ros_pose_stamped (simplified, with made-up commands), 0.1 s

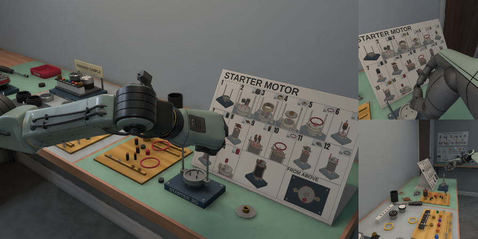R 727 73 167, -6 65 -76, 99 14 5, 1, tips 23 42 129, 25 69 130, 8 54 76, -13 52 68. Base. Camera 764 -689 580, -10 90 -42, 99 11 -1
pose: {position: {x: 0.7269, y: 0.0726, z: 0.1671}, orientation: {x: -0.608, y: -0.715, z: -0.243, w: 0.246}}
gripper: {position: 0.0008}
thumb: {thumb_x: 0.0226, thumb_y: 0.0417, thumb_z: 0.1285}
index: {index_x: 0.0246, index_y: 0.0694, index_z: 0.1304}
middle: {middle_x: 0.0084, middle_y: 0.0538, middle_z: 0.0758}
ring: {ring_x: -0.0135, ring_y: 0.0518, ring_z: 0.0675}
base: {forward: 0.0000, left: 0.0000, turn_left: 0.000}

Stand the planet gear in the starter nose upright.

pose: {position: {x: 0.7275, y: 0.0683, z: 0.1320}, orientation: {x: -0.645, y: -0.661, z: -0.291, w: 0.249}}
gripper: {position: 0.0000}
thumb: {thumb_x: 0.0230, thumb_y: 0.0464, thumb_z: 0.1266}
index: {index_x: 0.0253, index_y: 0.0653, index_z: 0.1284}
middle: {middle_x: 0.0084, middle_y: 0.0530, middle_z: 0.0765}
ring: {ring_x: -0.0134, ring_y: 0.0509, ring_z: 0.0681}
base: {forward: 0.0001, left: 0.0000, turn_left: -0.001}
